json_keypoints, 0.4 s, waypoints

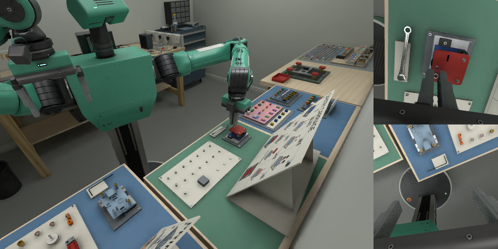R 363 -176 341, 0 0 -100, 0 -100 0, 110. L 412 392 82, 0 -1 -100, 97 23 0, 7. Camera 891 -115 556, -71 40 -58, 52 85 -5
{"right": {"points": [363.0, -176.3, 461.1, 362.8, -111.5, 341.1, 362.7, -241.5, 341.2]}, "left": {"points": [411.9, 392.5, 202.5, 425.3, 394.7, 82.5, 399.0, 388.6, 82.5]}}

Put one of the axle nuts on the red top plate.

{"right": {"points": [363.3, -176.7, 461.1, 363.1, -111.8, 341.1, 363.0, -241.8, 341.2]}, "left": {"points": [412.4, 399.3, 196.7, 422.3, 402.3, 76.7, 402.8, 396.4, 76.7]}}
